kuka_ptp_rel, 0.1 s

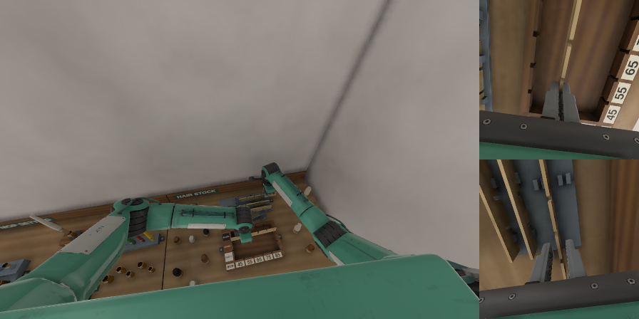R joints 27 13 -29 66 24 -85 -75, 614 -215 51, 0 0 -100, 100 9 0, 20. L joints 51 10 -104 90 49 -69 6, 390 -63 65, 0 -6 -100, -100 -9 0, 3. Torso joints 890. Base. Head -6 47. Camera 135 -10 881, 68 -8 -73, -11 -99 0

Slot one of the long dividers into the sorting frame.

R: PTP_REL {A1 0.03, A2 -0.16, A3 -0.09, A4 -0.71, A5 -0.07, A6 0.60, A7 -0.13}
L: PTP_REL {A1 -0.19, A2 0.20, A3 -0.14, A4 0.02, A5 -0.48, A6 0.34, A7 0.08}
L: GRIP(0.0)
